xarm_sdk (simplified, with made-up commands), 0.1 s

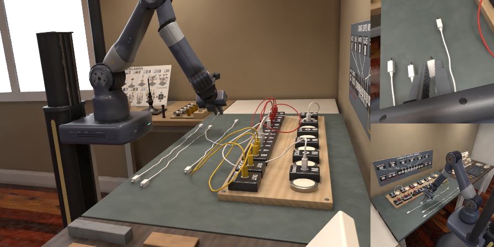R 458 166 904, 6 75 -66, 100 -1 9, 12. Base. Camera 815 -1194 1187, -34 91 -22, 94 33 -7
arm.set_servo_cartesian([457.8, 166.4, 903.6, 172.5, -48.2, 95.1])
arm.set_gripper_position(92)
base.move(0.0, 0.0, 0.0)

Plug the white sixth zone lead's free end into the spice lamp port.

arm.set_servo_cartesian([493.8, 123.5, 930.0, 166.1, -40.3, 106.6])
arm.set_gripper_position(0)
